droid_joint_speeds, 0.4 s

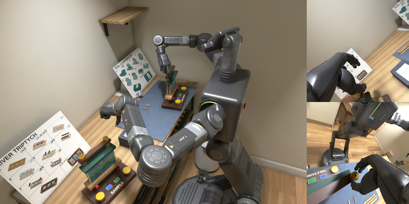R joints 105 51 -103 74 134 -105 -109, 430 -306 1122, 0 1 -100, -72 70 1, 33, tips 15 22 124, 23 71 126, 6 71 125, -10 40 66, -21 39 59. L joints 134 76 -122 125 70 -52 46, 458 286 1175, 26 -5 -96, -94 20 -26, 55, tips 15 -12 124, 24 -82 125, 7 -82 125, -10 -40 66, -22 -39 60. Torso joints 372. Base. Camera -129 891 1860, 40 -70 -59, -89 -45 -7

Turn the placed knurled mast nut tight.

[0.00, 0.02, 0.00, 0.02, -0.01, 0.01, 0.01, 0.72, -0.001, 0.010, 0.000, 0.000, -0.011, 0.000, 0.000, -0.013, 0.000, 0.000, 0.000, 0.000, 0.000, 0.000, 0.000, 0.00, 0.00, 0.00, 0.00, 0.00, 0.00, 0.00, 0.42, 0.000, 0.000, 0.000, 0.000, 0.000, 0.000, 0.000, 0.000, 0.000, 0.000, 0.000, 0.000, 0.000, 0.000, 0.000, 0.000, 0.000, 0.000, 0.000]
